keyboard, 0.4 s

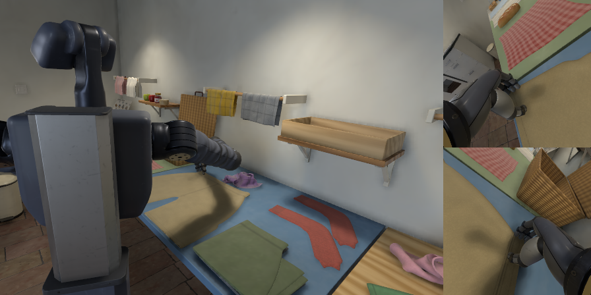R -93 529 1337, 0 100 0, -60 0 80, 42, tips 15 19 124, 21 75 125, 4 75 125, -12 76 122, -28 78 110. L -477 535 1153, 0 100 0, 66 0 -75, 43, tips 15 -18 124, 21 -76 125, 4 -76 125, -12 -76 122, -28 -77 109. Base. Camera 556, 1 27 96, 100 -5 0

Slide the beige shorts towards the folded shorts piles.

R> f3 L> f6 x1
